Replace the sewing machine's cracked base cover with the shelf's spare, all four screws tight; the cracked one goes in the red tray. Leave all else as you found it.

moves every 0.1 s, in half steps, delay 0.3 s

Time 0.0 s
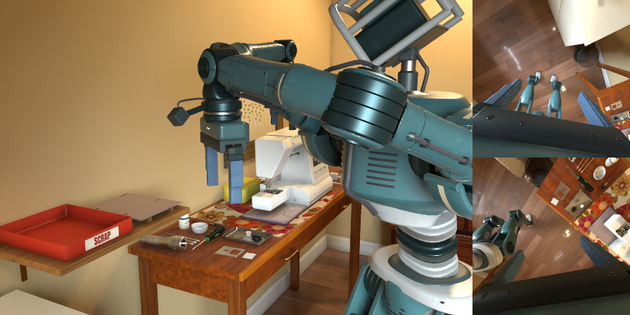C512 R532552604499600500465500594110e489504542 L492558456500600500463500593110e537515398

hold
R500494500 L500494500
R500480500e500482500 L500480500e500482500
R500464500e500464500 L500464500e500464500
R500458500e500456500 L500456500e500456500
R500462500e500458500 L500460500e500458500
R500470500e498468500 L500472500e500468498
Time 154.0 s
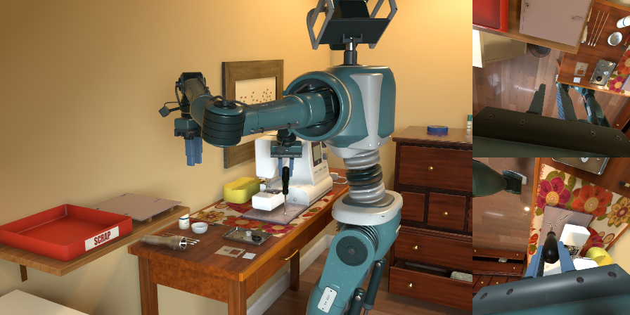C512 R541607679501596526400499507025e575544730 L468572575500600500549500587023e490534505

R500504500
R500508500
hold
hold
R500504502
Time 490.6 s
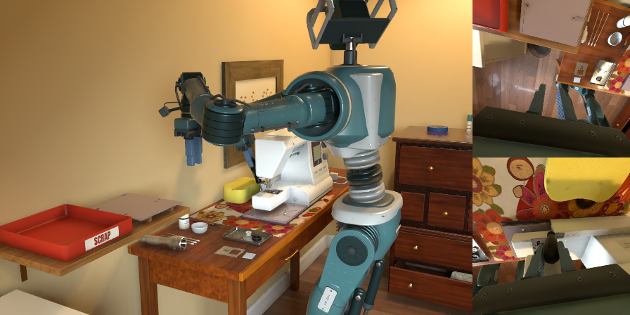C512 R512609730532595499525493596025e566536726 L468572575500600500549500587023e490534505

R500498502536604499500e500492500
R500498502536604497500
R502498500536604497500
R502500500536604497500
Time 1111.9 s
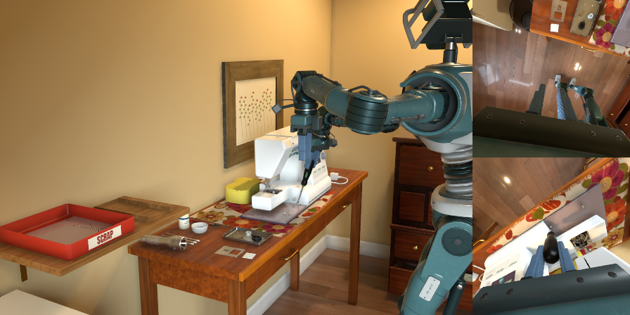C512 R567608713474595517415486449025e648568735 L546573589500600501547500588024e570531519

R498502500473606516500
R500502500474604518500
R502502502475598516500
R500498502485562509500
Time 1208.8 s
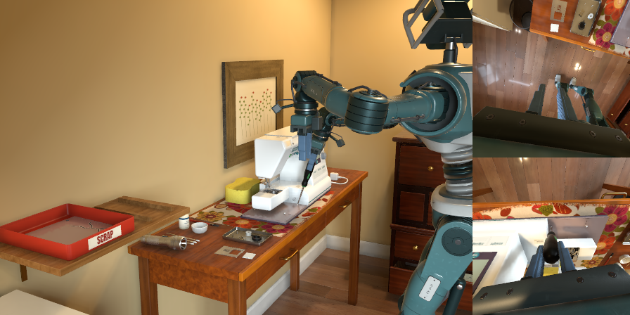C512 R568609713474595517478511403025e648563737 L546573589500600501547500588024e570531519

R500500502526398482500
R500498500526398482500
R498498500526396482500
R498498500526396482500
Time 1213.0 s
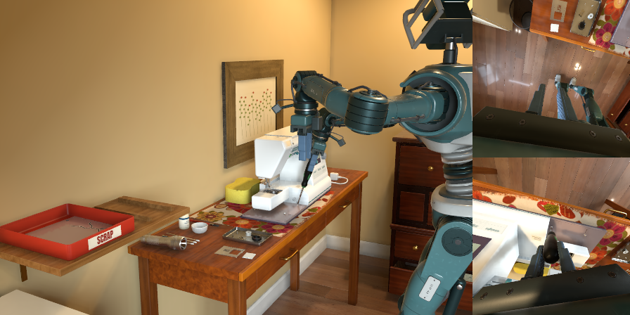C512 R567609713474595518473511404025e648564737 L546573589500600501547500588024e570531519

R498504498471602517500
R498504500472602519500
R500504500472604519500
R498504500471604517500
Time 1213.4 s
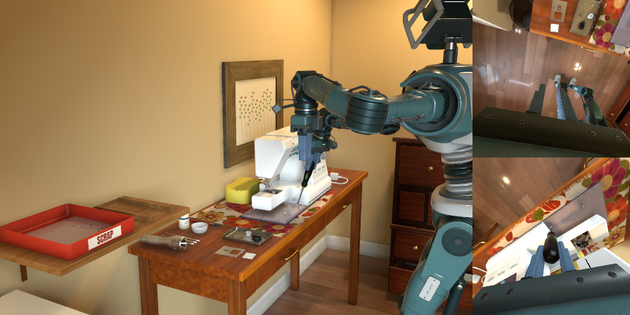C512 R567609713474595518414486451025e648570733 L546573589500600501547500588024e570531519

R498504500471602517500
R500504500473596516500
R500500500483560510500
R500498500494514501500
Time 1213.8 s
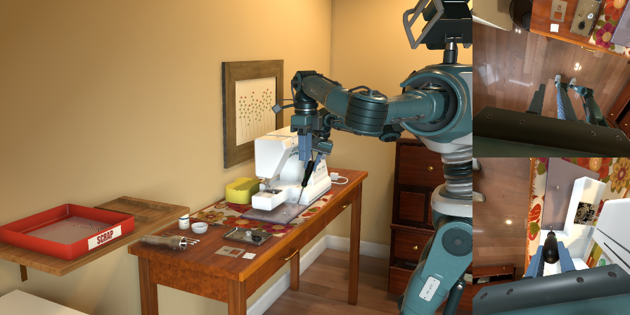C512 R567609713474595518409470529025e648577728 L546573589500600501547500588024e570531519

R502496500509460491500
R502496498521418484500
R502498500524400482500
R502500500526398482500
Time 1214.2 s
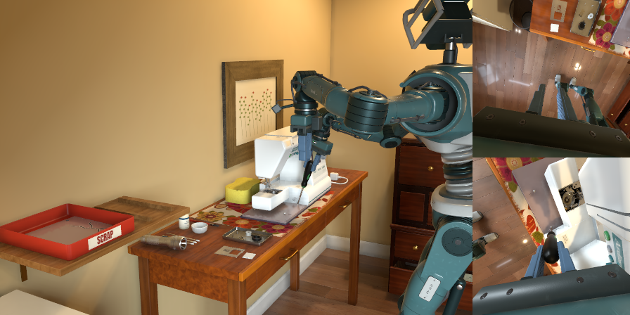C512 R566609713474595517424469557025e649579727 L546573589500600501547500588024e570531519

R502500500526398482500
R500500502526396482500
R500500502526396482500
R500500502526398482500
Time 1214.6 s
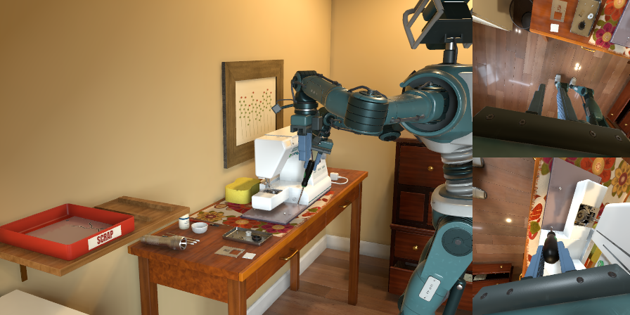C512 R567609713475595517404477484025e648571733 L546573589500600501547500588024e570531519

R500500502527398484500
R500500502527398484500
R502500502528398481500
R500500502528396481500
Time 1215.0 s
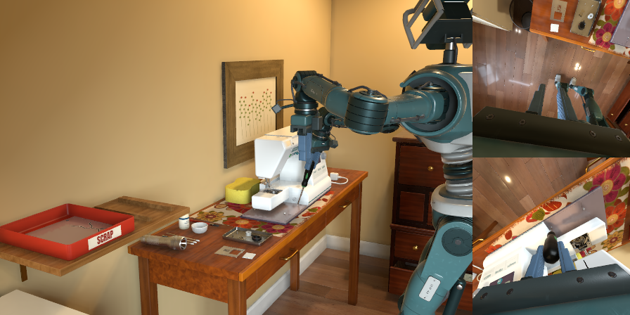C512 R567609713475595517442499418025e648564737 L546573589500600501547500588024e570531519

R500498500526396482500
R500498502524398482500
R500498502526398482500
R498498502526396482500
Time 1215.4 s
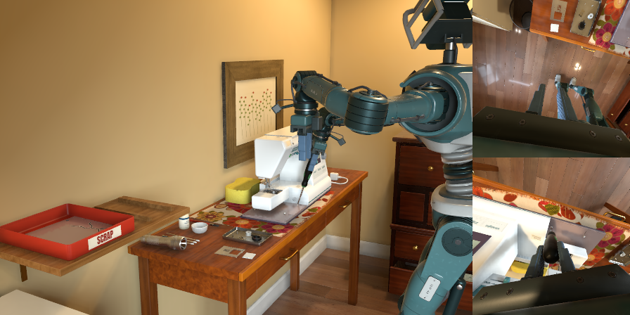C512 R567609713475595517517522404025e647558739 L546573589500600501547500588024e570531519

R498498500526396482500
R498500500526398482500
R498500500526398482500
R498498500526396482500
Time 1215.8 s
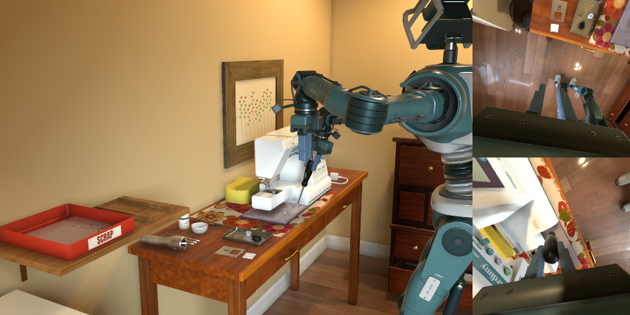C512 R567609714475595517581531450025e647552741 L546573589500600501547500588024e570531519

R500498498526396482500
R500498498526398482500
R498500498526398482500
R498500500526398482500
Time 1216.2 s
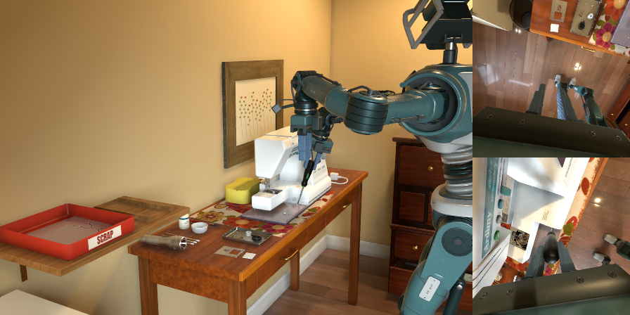C512 R567609714474595517594520527025e645547741 L546573589500600501547500588024e570531519

R500500500526396482500
R500500500528396481500
R500500498528398481500
R500500498526404482500
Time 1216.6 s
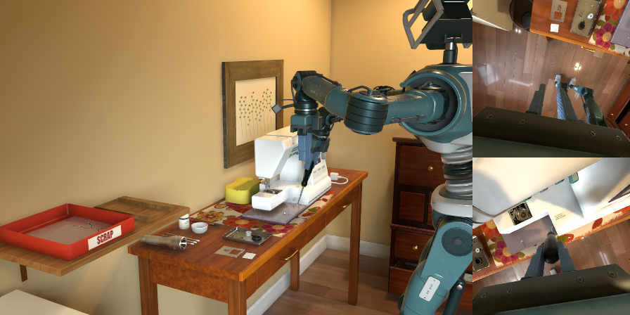C512 R567609713475595517549498587025e644543741 L546573589500600501547500588024e570531519

R500502500515440489500
R498506502
R498506502500498500500
R500504500
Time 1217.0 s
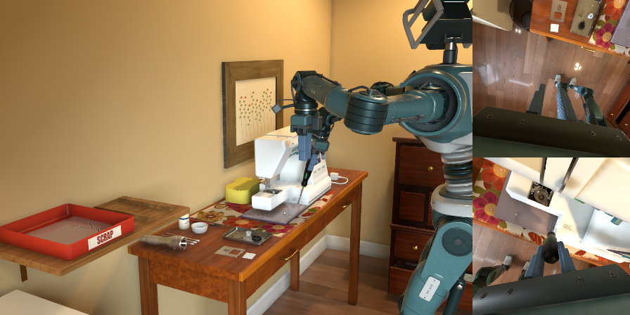C512 R567609713475595517478477595025e643539741 L546573589500600501547500588024e570531519

hold
R500504500500500500500
R500504500498508500500
R500504500489544507500
R502504500479582514500
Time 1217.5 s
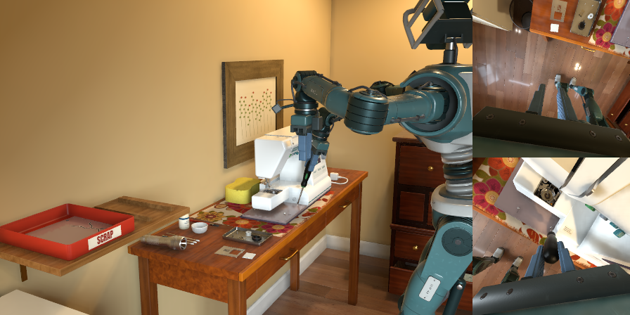C512 R566609713475595517475476594025e643539741 L546573589500600501547500588024e570531519

R502504502474600518500
R502504502472604519500
R502504502472604519500
R502504502472604519500
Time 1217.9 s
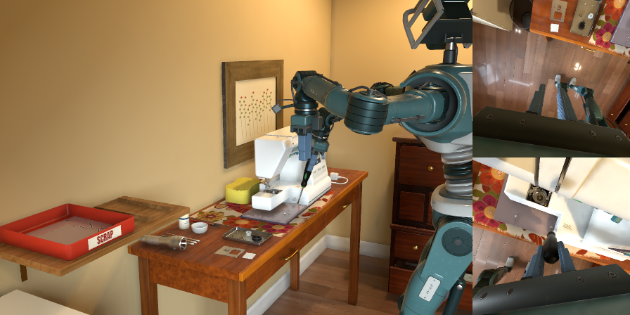C512 R566609713475595518515486598025e644542741 L546573589500600501547500588024e570531519

R502504502472606519500
R502504500472606519500e504520498
R502504500472604519500
R502504500472604519500
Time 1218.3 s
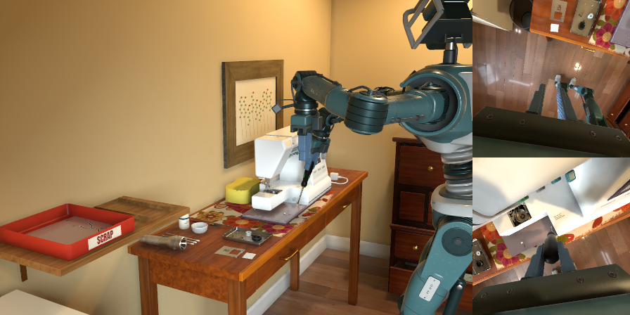C512 R567609714474595518574508567025e645546741 L546573589500600501547500588024e570531519

R502504500472604519500
R502504498472604519500
R500504498471604517500
R500504498471602517500
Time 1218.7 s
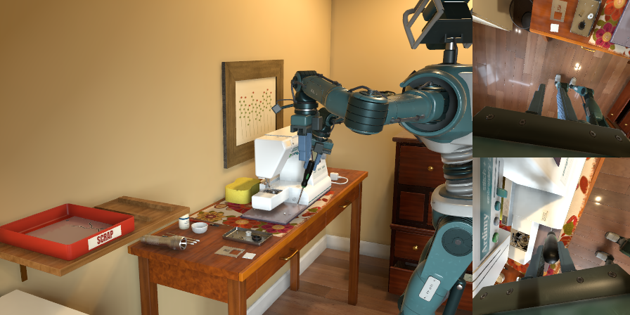C512 R567609714474595518594529483025e646552741 L546573589500600501547500588024e570531519

R502504498472602519500
R502506498472604519500
R500504498472604519500
R500504498472604519500
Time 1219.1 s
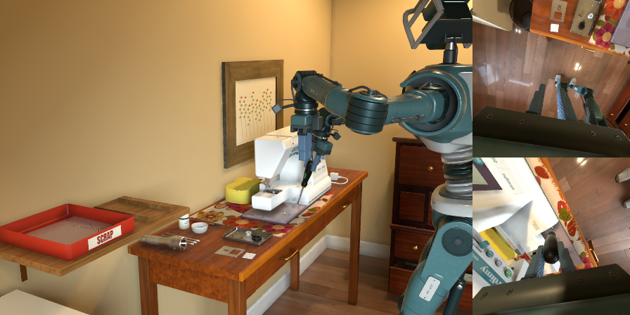C512 R567609714475595518558530424025e647556739 L546573589500600501547500588024e570531519

R500504498472602519500
R500504498472602519500
R498504498472604519500
R498504498472604519500
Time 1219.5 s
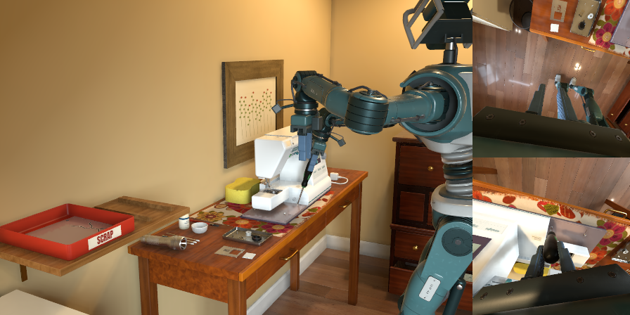C512 R567609713474595518483514402025e648563737 L546573589500600501547500588024e570531519

R498504500471604517500
R498504500472602519500
R500504500472602519500
R498504500471604517500e500528480
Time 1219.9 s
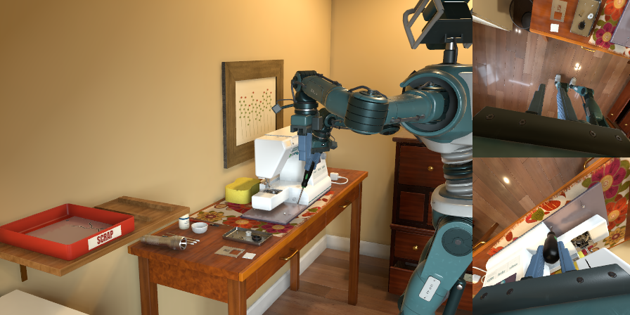C512 R567609713474595518419489443025e648569734 L546573589500600501547500588024e570531519

R498504500471604517500
R500504500473596516500
R500500500483560510500
R500498500494514501500
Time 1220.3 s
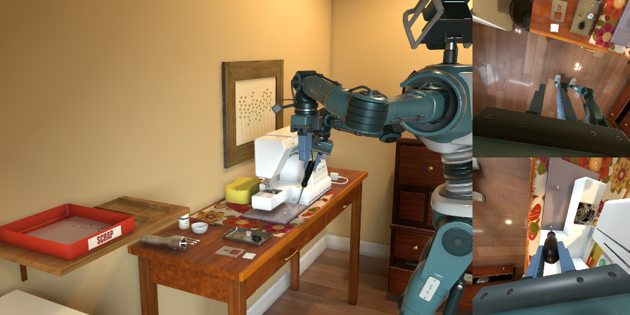C512 R567609713474595518406471519025e649576730 L546573589500600501547500588024e570531519

R502496498509460491500
R502498498521418484500
R502498500524400482500
R502500500524398482500
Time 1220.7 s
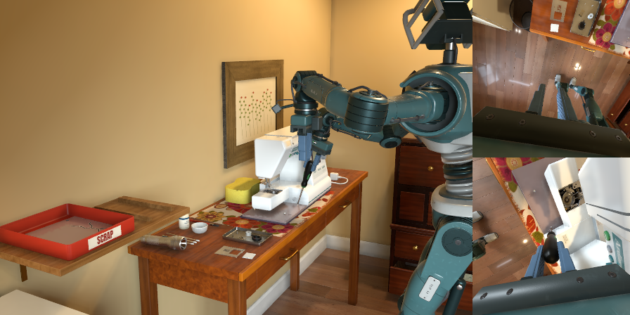C512 R566609713474595517424469557025e648579727 L545573589500600501547500588024e570531519

R502500500526398482500
R502500500526396482500
R502498500526396482500
R502498502526398482500
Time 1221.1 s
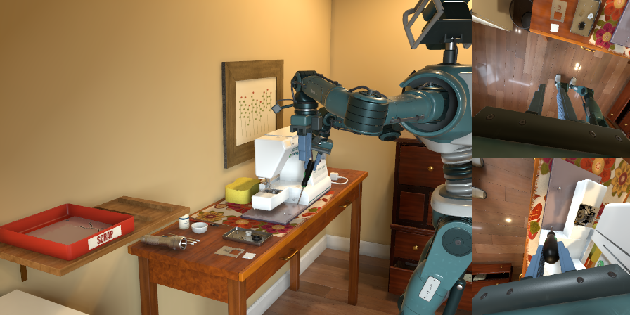C512 R567609713474595517404477484025e648571733 L546573589500600501547500588024e570531519

R500500502526398482500
R500500502526398482500
R500500502526396482500
R500498500526396482500
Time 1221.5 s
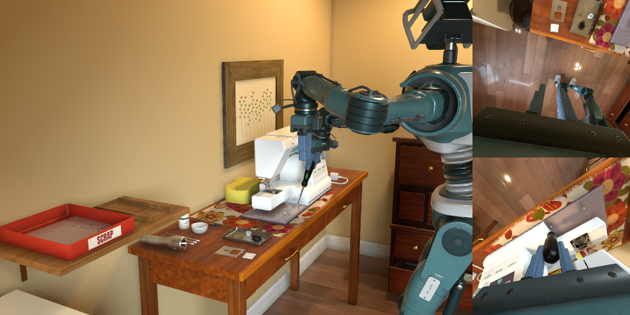C512 R567609713475595517442499418025e648564737 L546573589500600501547500588024e570531519

R500498500526398482500
R500498502526398482500
R498498502526396482500
R498500502526396482500
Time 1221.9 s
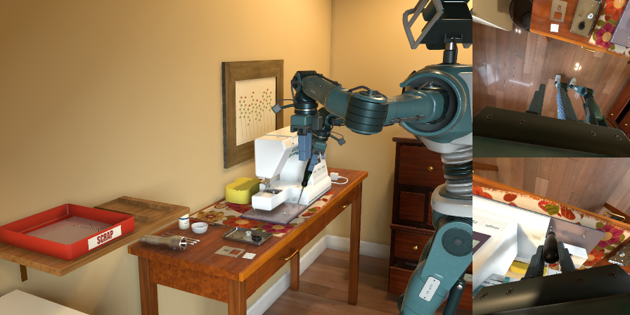C512 R567609713475595517517522404025e647558739 L546573589500600501547500588024e570531519

R498500502526398482500
R500498500526398482500
R500498500526398482500
R500498500526396482500
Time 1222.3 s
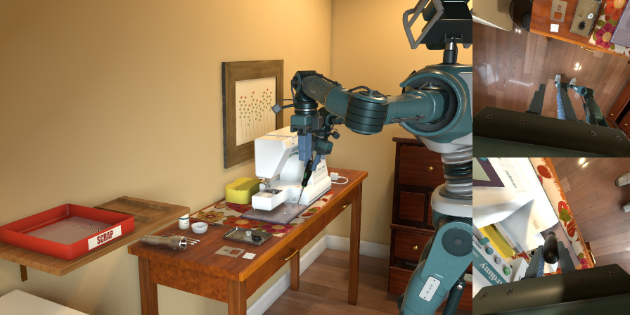C512 R567609714475595517581531450025e646553740 L546573589500600501547500588024e570531519

R498500500526396482500
R498500500526398482500
R498498498526398482500
R498498498526398482500
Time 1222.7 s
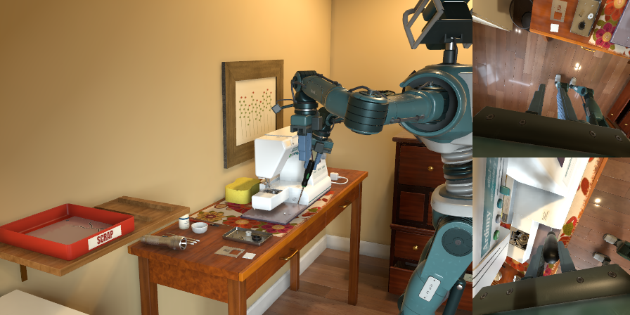C512 R567609714474595517594520527025e646547741 L546573589500600501547500588024e570531519

R500498498526396482500
R500500498528396481500
R500500498528398481500
R500500498524404482500
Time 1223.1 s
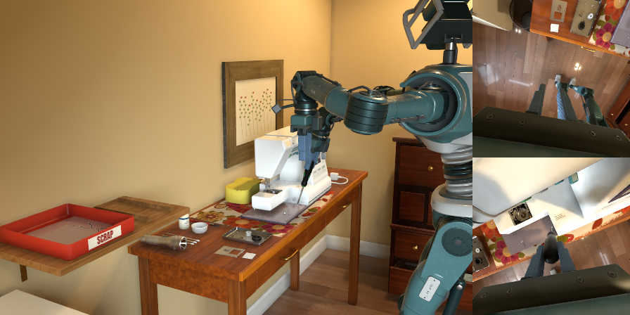C512 R567609713474595517557501582025e644544741 L546573589500600501547500588024e570531519

R498504500515440489500
R498506502
hold
R500504500500500500500
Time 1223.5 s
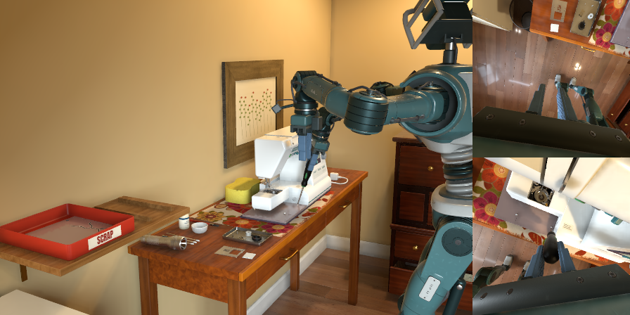C512 R567609713475595517484479596025e643540741 L546573589500600501547500588024e570531519

hold
hold
R500504502489542507500
R502504502477586516500
R502504502474604518500
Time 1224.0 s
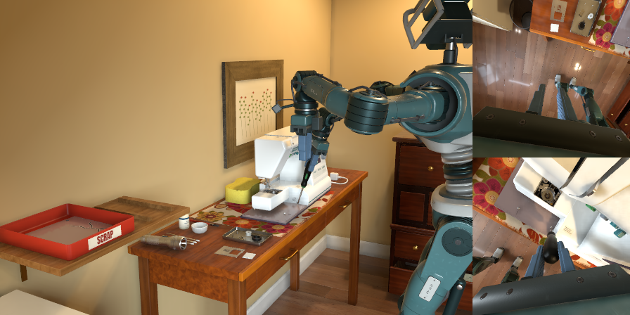C512 R566609713475595517475476594025e643539741 L546573589500600501547500588024e570531519

R500504502472604519500
R500504502472604519500
R502504502472604519500
R502504500472604519500
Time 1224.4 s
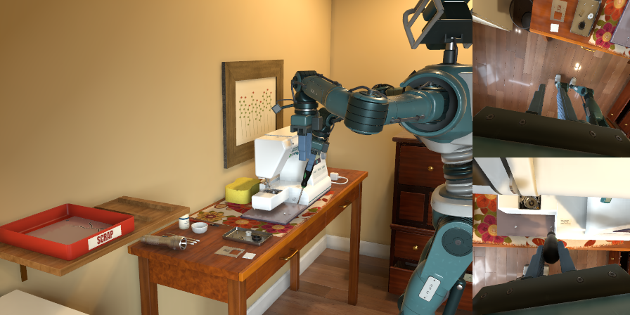C512 R567609713474595518534492594025e644543741 L546573589500600501547500588024e570531519

R502504500472604519500
R502504500472604519500
R502504500472604519500e506520497
R502504500470604519500
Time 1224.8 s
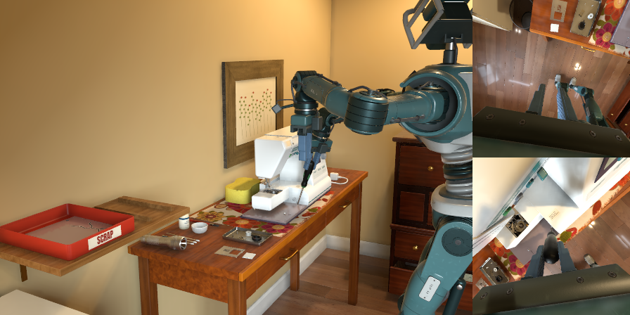C512 R567609714474595518589516542025e645547741 L546573589500600501547500588024e570531519

R502504500472604519500
R500504498472604519500
R500504498472604519500
R500504498472602519500
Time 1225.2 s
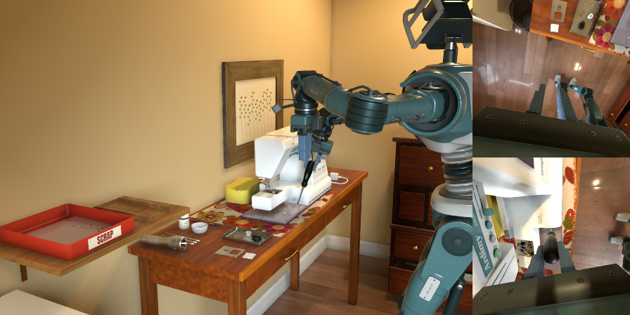C512 R567609714474595518583531455025e647553740 L546573589500600501547500588024e570531519

R500504498472602519500
R500504498472604519500
R500504498472604519500
R500504498472604519500
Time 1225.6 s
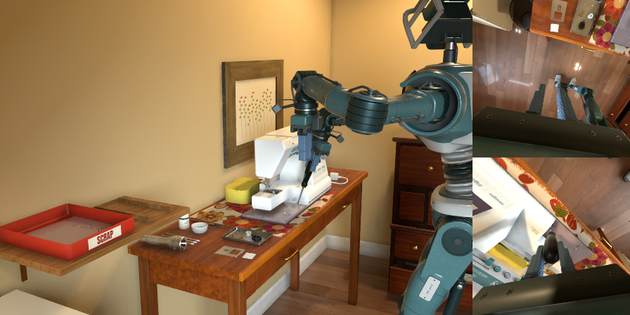C512 R567609713474595518532526409025e647558739 L546573589500600501547500588024e570531519

R500504498472602519500
R498504498472602519500
R498504498472604519500
R498504498472604519500
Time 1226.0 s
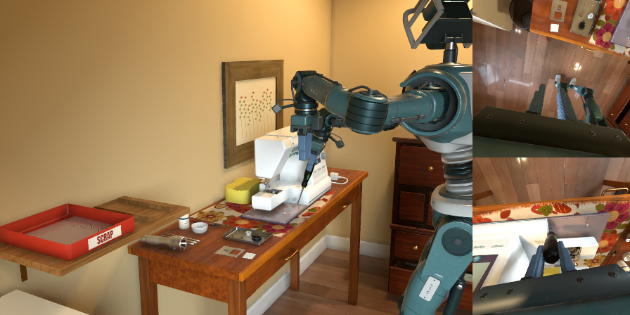C512 R567609713474595518447501415025e648566736 L546573589500600501547500588024e570531519

R498504500472602519500
R498504500471602517500
R498504500471604517500
R498504500472604519500
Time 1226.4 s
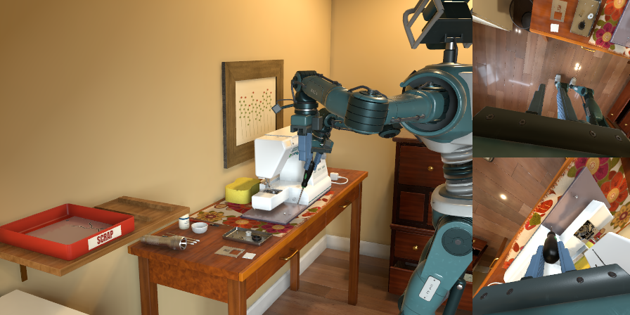C512 R567609713474595518407480469025e649571733 L546573589500600501547500588024e570531519

R500504500473596516500
R500500500483560510500
R500496500494514501500
R502496500509460491500
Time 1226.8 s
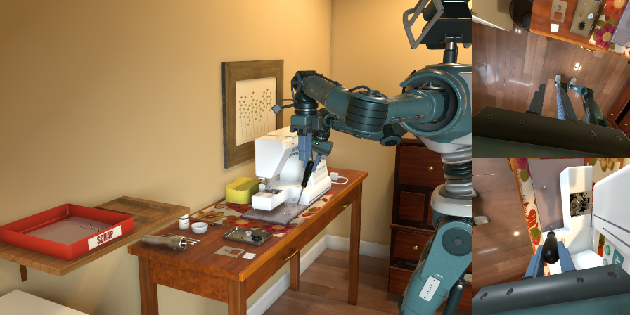C512 R567609713474595518422468554025e649580726 L546573589500600501547500588024e570531519

R502498498521418484500
R502498500526400482500
R502500500526398482500
R502500500526398482500
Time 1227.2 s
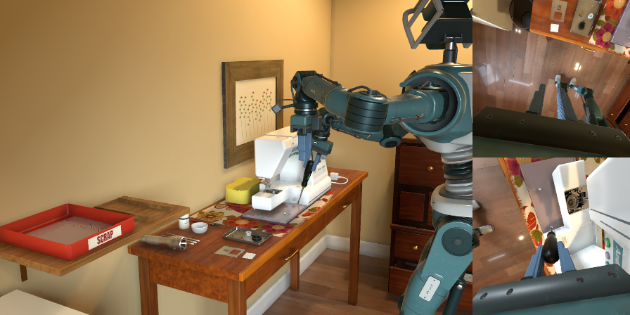C512 R567609713474595517415469542025e649580726 L546573589500600501547500588024e570531519

R500498500526396482500
R500498502526396482500
R502500502526398482500
R502500502526398482500
